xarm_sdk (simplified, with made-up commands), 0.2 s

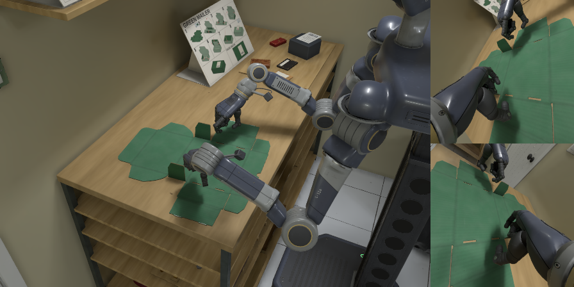R 523 -2 878, 7 10 -99, 48 87 12, 29, tips 16 17 107, 16 77 107, 6 44 74, -10 40 66, -21 39 60. L 501 238 879, 9 -9 -99, -63 76 -13, 29, tips 16 -17 107, 16 -77 107, 6 -44 74, -10 -40 66, -21 -39 60. Base. Camera 71 1046 1762, 33 -70 -64, -90 -43 0
right.set_servo_cartesian([522.9, -2.5, 877.7, 173.0, 0.9, 151.2])
right.set_gripper_position(256)
right.move_thumb(16.1, 16.5, 106.7)
right.move_index(16.1, 77.2, 107.4)
right.move_middle(6.4, 43.6, 74.4)
right.move_ring(-9.9, 39.9, 66.4)
right.move_little(-21.3, 39.2, 59.8)
left.set_servo_cartesian([501.3, 238.4, 878.9, -172.5, 0.6, -140.1])
left.set_gripper_position(254)
left.move_thumb(15.9, -16.8, 106.9)
left.move_index(16.4, -77.4, 107.4)
left.move_middle(6.0, -43.6, 74.2)
left.move_ring(-10.2, -39.8, 66.0)
left.move_little(-21.0, -39.0, 59.8)
base.move(0.0, 0.0, 0.0)

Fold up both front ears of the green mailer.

right.set_servo_cartesian([477.6, -33.8, 876.1, 174.5, 0.4, 154.7])
right.set_gripper_position(254)
right.move_thumb(16.4, 16.0, 106.5)
right.move_index(16.1, 77.3, 107.4)
right.move_middle(6.5, 43.6, 74.8)
right.move_ring(-9.9, 39.9, 66.6)
right.move_little(-21.0, 39.2, 60.1)
left.set_servo_cartesian([451.7, 260.8, 877.2, -174.1, 0.4, -144.1])
left.set_gripper_position(259)
left.move_index(16.4, -77.5, 107.4)
left.move_ring(-10.3, -40.0, 65.3)
left.move_little(-20.6, -39.0, 59.9)
base.move(-0.1, 0.0, 0.0)
